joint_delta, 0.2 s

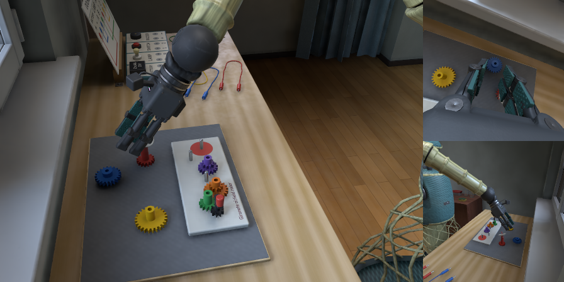R joints 134 20 38 108 80 34 79, 839 -46 123, 60 12 -79, 20 -98 0, 35. Torso joints 498. Camera 701 621 619, -4 -79 -61, -100 4 0

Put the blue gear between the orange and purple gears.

R464485500445506484471503
